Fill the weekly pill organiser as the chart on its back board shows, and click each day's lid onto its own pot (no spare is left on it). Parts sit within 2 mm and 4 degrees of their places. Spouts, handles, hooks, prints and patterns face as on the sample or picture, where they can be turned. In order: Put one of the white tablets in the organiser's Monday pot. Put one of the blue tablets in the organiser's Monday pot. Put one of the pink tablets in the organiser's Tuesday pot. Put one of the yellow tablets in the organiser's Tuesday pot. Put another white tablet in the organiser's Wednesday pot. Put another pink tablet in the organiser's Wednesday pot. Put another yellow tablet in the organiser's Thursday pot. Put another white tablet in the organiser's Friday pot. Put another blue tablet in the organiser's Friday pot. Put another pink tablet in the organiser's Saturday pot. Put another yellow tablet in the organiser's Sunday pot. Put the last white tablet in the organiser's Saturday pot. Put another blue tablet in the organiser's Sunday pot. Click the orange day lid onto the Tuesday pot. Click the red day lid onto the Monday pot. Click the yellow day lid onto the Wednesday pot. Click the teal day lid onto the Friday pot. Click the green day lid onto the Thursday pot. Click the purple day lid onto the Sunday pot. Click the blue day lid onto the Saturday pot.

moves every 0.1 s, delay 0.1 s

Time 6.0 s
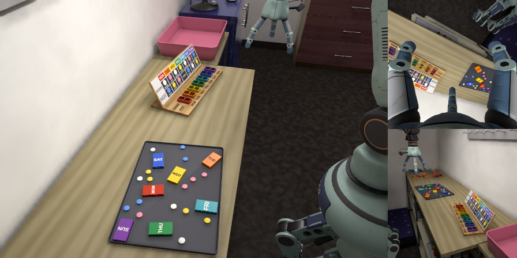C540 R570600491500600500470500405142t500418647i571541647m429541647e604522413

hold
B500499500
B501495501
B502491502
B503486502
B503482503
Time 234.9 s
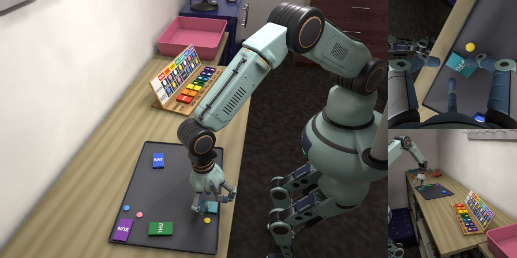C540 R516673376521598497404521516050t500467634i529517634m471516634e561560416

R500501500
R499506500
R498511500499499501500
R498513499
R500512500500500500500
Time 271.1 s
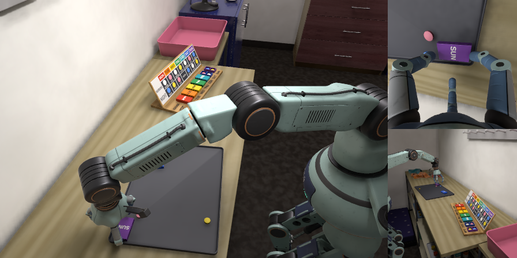C540 R448674360492597521436512424074t500455647i539523646m461522647e531588373

R501500506
R501500505
R501500505
R501499505
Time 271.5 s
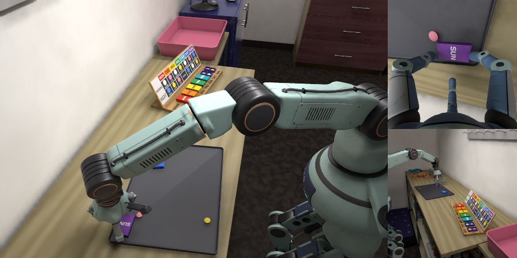C540 R448675362492597521436511424074t500455647i539523646m461522647e531586375

R500496502i500499501
R500492499
R500491498498500501500
R501491500496500502500
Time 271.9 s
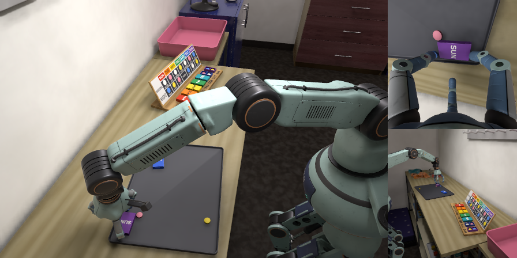C540 R448673363492597521436511424074t500455647i539522647m461522647e532584375

R501493502494500502500
R501495503492499502500
R501498502491499502500
R501500502491499502500t500494500i505503500m495503500
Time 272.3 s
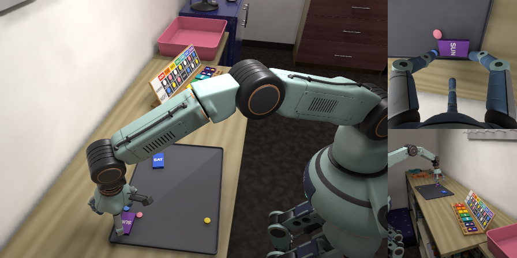C540 R448670363489599513437503423073t500455647i539522647m461522647e533577379

R501502502494500502500
R501502502496500502500i505503499
R501502500
R500500500499500500500
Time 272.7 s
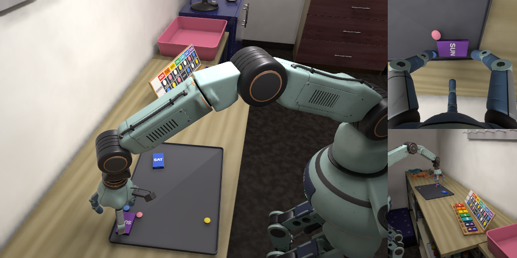C540 R449670364486599503437493422083t500450647i543524647m457525647e534572382

hold
R500500500
R500502500
R500507499500499500500
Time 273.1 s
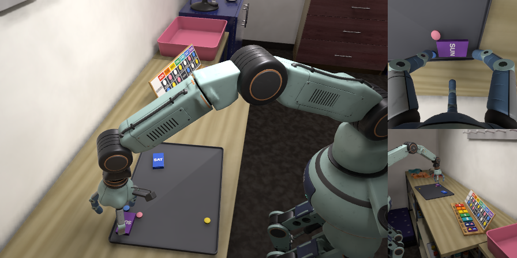C540 R449670364486599502437493422085t500449647i544525646m456525647e534572382

R500513500
R500514500500499500500
R501513500
R500509500
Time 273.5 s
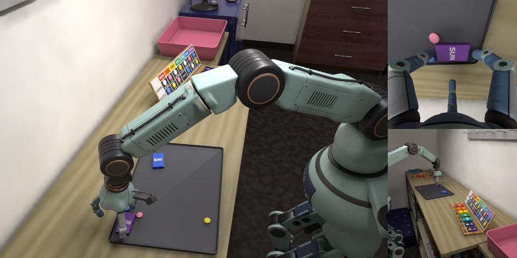C540 R449675364486599502438493422085t500449647i545525646m456525647e533575382

R500505500
R500502500
hold
Rt500505500i495498500m504498500
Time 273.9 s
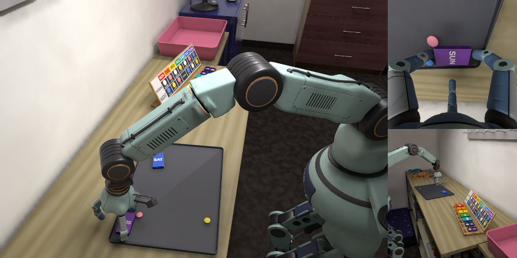C540 R449678364486599502438493422085t500449647i545525646m456525647e533576382

hold
Rt500505500i495498500m504497500
Rt500504499i496497499m504497499
Rt500504499i495497499m505497499
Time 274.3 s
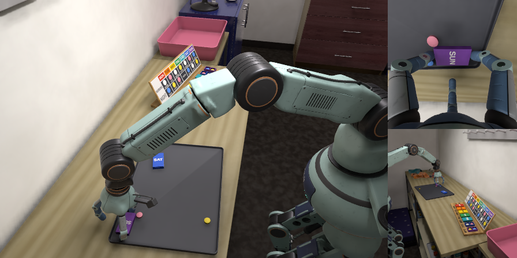C540 R449678364486599502438493422077t500454647i540524646m460523647e533576382

Rt500509498i489493498m511494498
Rt500514498i484490497m515492497
R500496500t500511498i488490498m510494498
R500492500t500510497i491489498m504497499
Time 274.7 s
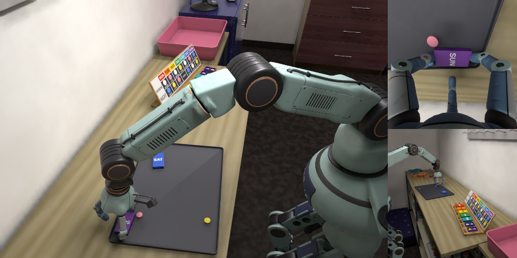C540 R449678364486599502438493422065t500457646i536525646m470517645e533576382

R500489500t500508498i495488499m498501501
R500487500t500506498i497489499m496503501
R500488500t500505499i498491499m494504501
R500491500t500504499i498492499m494503501
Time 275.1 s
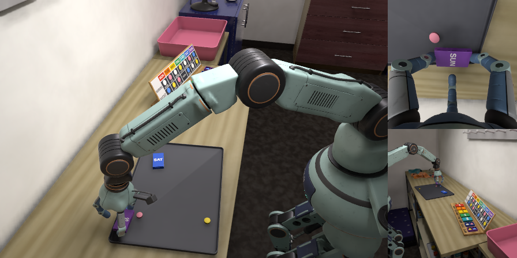C540 R449673364486599502438493422063t500457646i537525646m472516644e534573382

R500495500i498494500m495503501
Rt500504500i498495500
Rt500503500m498502501
Rt500505499i493493499m501499500
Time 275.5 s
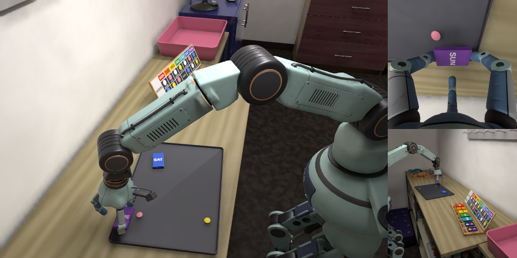C540 R449671364486599502438493422069t500456646i539524647m467519646e534572382

R500499500t500508499i490492498m504497499
R500496500m506497499
R500493500m504498499
R500489500t500507499i493491499m501500500
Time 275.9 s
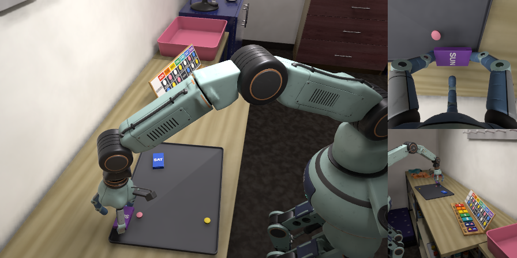C540 R449670364486599502438493422066t500456646i538524646m469518645e534572382

R500487500t500506499i495491499m498501500
R500491500t500505499i496492499
Rm497501501
hold
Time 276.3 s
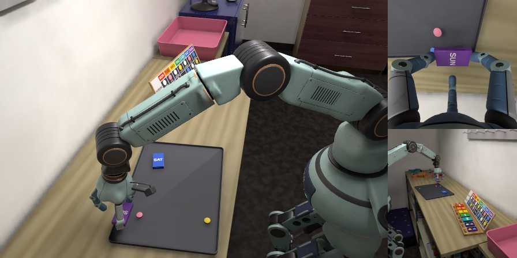C540 R449665364486599502438493422066t500456646i538524647m469518645e535569383

hold
B500498500
Rt500506499i494492499m501500500 B500495500
Rm502499499 B500490500
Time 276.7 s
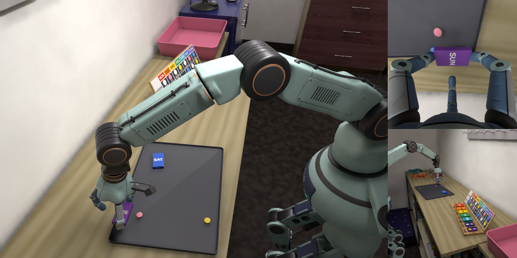C540 R449666364486599502438493422068t500456646i538523647m468518646e535569383

B499485500
B499480500
B499476499
B499472499
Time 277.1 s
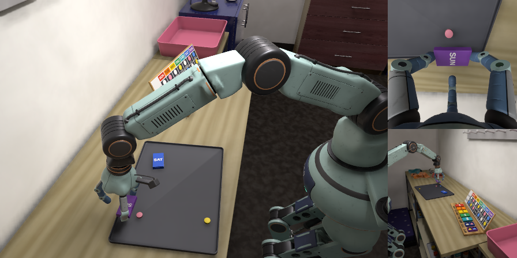C540 R451665371486599502438493422067t500456646i538523647m469518645e537569389

Ri495493499m499501500 B499469500
B499467500
B499465499
B499464499
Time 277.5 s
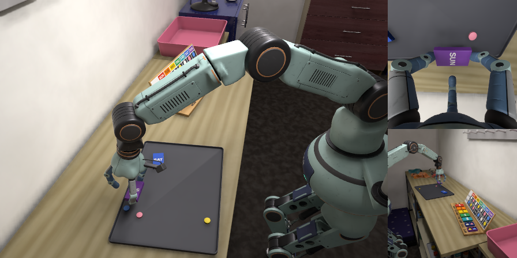C540 R455665385486599502438493422067t500456646i538524647m469518645e540569402

Rt500505499 B499464500
B498465500
B498466500
B499467499
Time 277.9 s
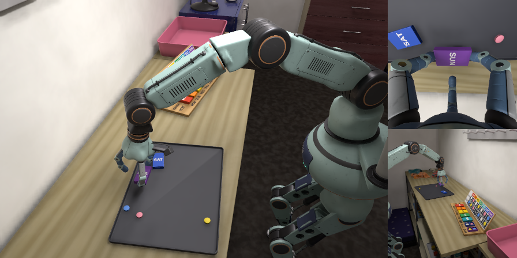C540 R459665400486599502438493422067t500456646i538523647m468518645e545569417

R500500500 B499470499
Rm499500500 B499473500
Ri495494499 B499477500
B500482500
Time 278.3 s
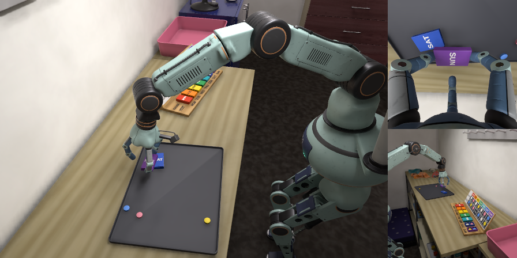C540 R462665413486599502438493422068t500456646i538523647m468518645e548570430

B500486500
B500492500
B500497500
hold
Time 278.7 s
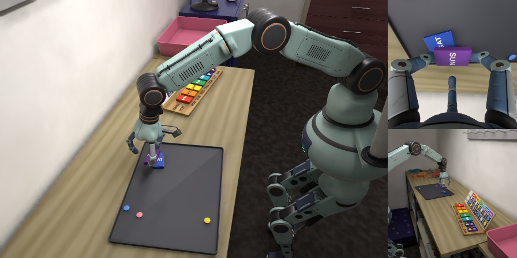C540 R463665418486599502438493422068t500456646i538524647m468518645e550569437

hold
hold
hold
R503499509500503500500
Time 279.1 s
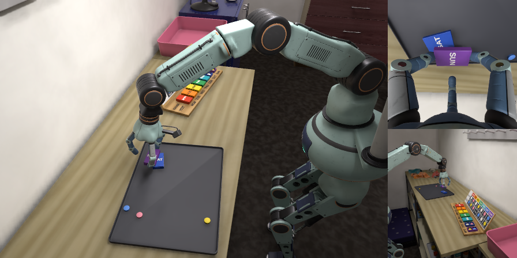C540 R463665418486599502438493422068t500456646i538524647m468518645e550570436

R507498518500506500500
R510497529499509499500
R514497539499511499500
R516497545500513499500
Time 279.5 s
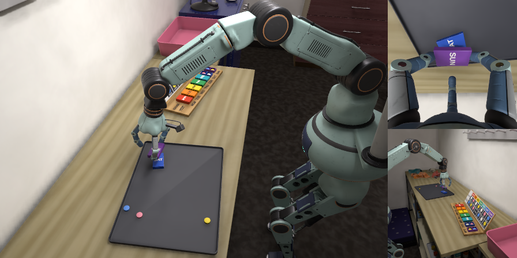C540 R467665428487599503430493429068t500456646i538524647m468518645e551565440

R518496548500515498500
R518496549500516498500
R518496550500516499500
R518496550500516499500
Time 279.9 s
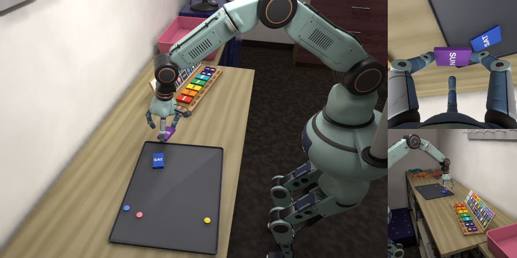C540 R475663449489599505416493447068t500456646i538524647m468518645e555557450

R518496551500516499500
R517497550500515499500
R518497551501515499500
R519497552501516499500
